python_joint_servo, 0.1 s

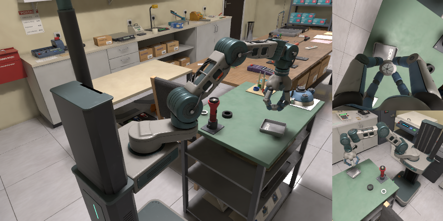R joints 39 -13 40 65 0 75 -93, 620 -316 148, -1 0 -100, 39 92 0, 40, tips 0 -29 157, 30 0 157, 0 30 157, -29 0 158. Torso joints 584. Base. Camera -414 -586 690, 62 60 -49, 67 -74 -6
arm.servo_j([0.684, -0.229, 0.703, 1.143, 0.002, 1.306, -1.629])
arm.gripper.move(0.040)
arm.move_thumb(0.000, -0.029, 0.157)
arm.move_index(0.030, 0.000, 0.157)
arm.move_middle(0.000, 0.030, 0.157)
arm.move_ring(-0.029, 0.000, 0.158)
torso.move(0.584)
base.move(0.000, 0.000, 0.000)

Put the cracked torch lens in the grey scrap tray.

arm.servo_j([0.664, -0.188, 0.799, 1.125, 0.011, 1.216, -1.466])
arm.gripper.move(0.025)
arm.move_thumb(0.000, -0.019, 0.154)
arm.move_index(0.018, 0.000, 0.153)
arm.move_middle(0.000, 0.017, 0.152)
arm.move_ring(-0.014, 0.000, 0.152)
